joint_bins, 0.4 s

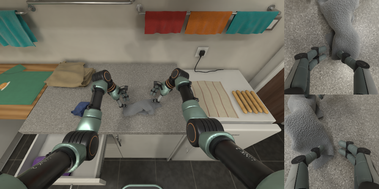R joints 42 -4 48 29 -84 0, 645 -73 187, 8 53 -84, 100 -1 9, 35, tips 0 -27 145, 12 25 147, -12 26 147. L joints 34 -5 66 20 -97 4, 599 103 191, 3 -41 -91, -100 1 -3, 27, tips 0 23 146, 12 -22 147, -12 -21 146. Torso joints 840. Base. Head 0 50. Camera 132 0 837, 64 0 -77, 0 -100 0

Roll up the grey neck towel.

132 128 110 130 140 121 71 128 128 128 128 128 128 128 128 128 129 129 116 128 138 124 56 128 128 128 128 128 128 128 128 128 128 128 128 128 128 128
